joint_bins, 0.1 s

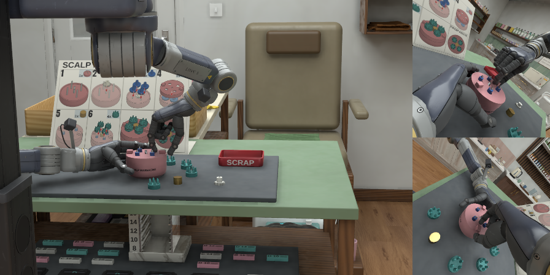R joints -11 88 113 56 -70 -105 -138, 542 -193 82, -1 17 -98, -5 98 17, 13, tips 15 27 125, 15 66 125, 6 43 75, -10 40 66, -21 39 59. L joints 8 27 -45 60 115 -30 -28, 539 -138 51, -12 -96 -26, -97 17 -18, 96, tips 15 21 118, 21 -115 119, 4 -115 120, -12 -116 116, -28 -111 97. Torso joints 618. Base. Camera -1136 -505 485, 97 12 -22, 12 -99 -1

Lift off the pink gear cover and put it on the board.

128 128 128 128 128 128 128 16 128 131 128 128 126 128 128 128 128 128 128 128 128 128 128 128 128 128 128 128 128 128 255 128 128 128 128 128 128 128 128 128 128 128 128 128 128 128 128 128 128 128
